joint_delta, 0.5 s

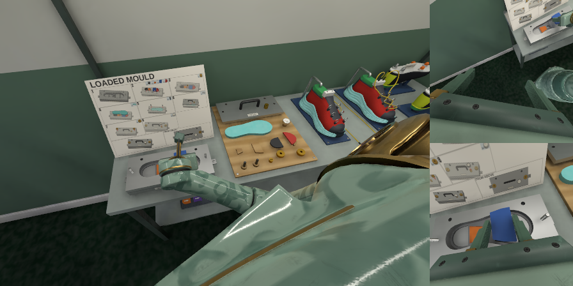R joints 11 8 -37 112 6 -109 -88, 456 -149 66, 64 -29 -71, -41 -91 1, 46. L joints 37 105 -8 137 -98 78 -36, 365 324 398, 53 -20 -83, -77 -53 -36, 110. Torso joints 390. Base. Head -37 52. Camera 109 -45 590, 49 -37 -79, -60 -80 0

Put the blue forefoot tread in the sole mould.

R498509492483492525509490 L501500499500500500500500 B500500500
